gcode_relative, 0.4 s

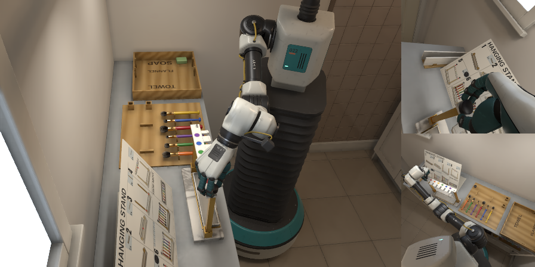R 674 -174 259, -1 1 -100, 89 -46 -1, 25, tips 16 27 124, 24 66 125, 6 67 126, -10 40 59, -22 40 54. Base. Camera 1276 -101 1016, -72 -15 -68, -25 97 6

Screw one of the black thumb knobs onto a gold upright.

G91 G1 X0.4 Y-1.8 Z0.4 A0.0 B-0.3 C50.2 S24.3
